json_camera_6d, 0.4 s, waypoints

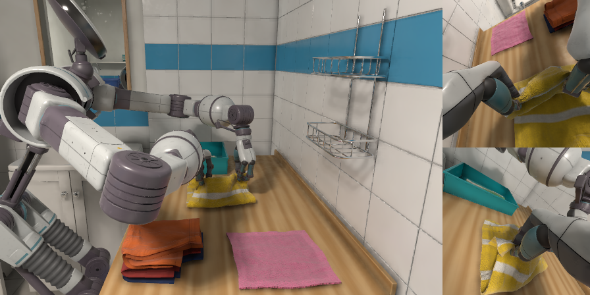R -73 123 1242, 11 86 49, 38 -49 78, 0, tips 22 42 154, 29 62 155, 5 62 153. L 78 119 1268, -12 86 49, -39 -50 77, 2, tips 18 -40 154, 26 -61 154, 7 -63 154. Base. Camera 543, 1 -96 -26
{"right": {"position": [-0.073, 0.123, 1.242], "rotation": [-0.919, -0.104, 0.380, 0.379, -0.492, 0.784], "gripper": 0.000, "thumb": [0.022, 0.042, 0.154], "index": [0.029, 0.062, 0.155], "middle": [0.005, 0.062, 0.153]}, "left": {"position": [0.078, 0.119, 1.268], "rotation": [-0.912, 0.100, -0.398, -0.392, -0.499, 0.773], "gripper": 0.002, "thumb": [0.018, -0.040, 0.154], "index": [0.026, -0.061, 0.154], "middle": [0.007, -0.063, 0.154]}, "base": [0.000, 0.000, 0.000]}

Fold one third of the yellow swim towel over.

{"right": {"position": [-0.073, 0.128, 1.240], "rotation": [-0.919, -0.105, 0.379, 0.379, -0.493, 0.783], "gripper": 0.000, "thumb": [0.025, 0.072, 0.143], "index": [0.029, 0.043, 0.147], "middle": [0.006, 0.056, 0.151]}, "left": {"position": [0.078, 0.123, 1.266], "rotation": [-0.912, 0.101, -0.397, -0.392, -0.500, 0.772], "gripper": 0.000, "thumb": [0.024, -0.070, 0.143], "index": [0.029, -0.043, 0.147], "middle": [0.007, -0.056, 0.150]}, "base": [0.000, 0.000, 0.000]}
